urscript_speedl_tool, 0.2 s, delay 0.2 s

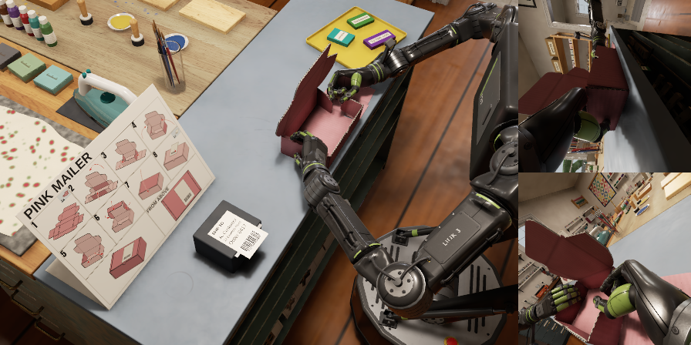R 206 1034 1059, -43 13 -89, -90 2 44, 4, tips 21 31 123, 17 57 123, 6 43 73, -10 41 65, -22 39 58. L 92 1066 885, -53 63 57, -51 31 -81, 5, tips 15 -44 120, 21 -63 124, 4 -66 125, -13 -71 121, -31 -68 110. Base. Camera 1955, -1 79 61, 100 1 0

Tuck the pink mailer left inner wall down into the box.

speedl(in_tool([0.000, 0.000, 0.000, 0.00, 0.00, 0.00]), a=5) # right
rq_move(217) # right
set_thumb([0.000, 0.000, 0.000]) # right
set_index([0.000, 0.000, 0.000]) # right
set_middle([0.000, 0.000, 0.000]) # right
set_ring([0.000, 0.000, 0.000]) # right
set_little([0.000, 0.000, 0.000]) # right
speedl(in_tool([-0.009, 0.002, 0.011, 0.03, -0.21, 0.13]), a=5) # left
rq_move(255) # left
set_thumb([0.000, 0.000, 0.000]) # left
set_index([0.000, 0.000, 0.000]) # left
set_middle([0.000, 0.000, 0.000]) # left
set_ring([0.000, 0.000, 0.000]) # left
set_little([0.000, 0.000, 0.000]) # left
set_base([0.000, 0.000, 0.00])
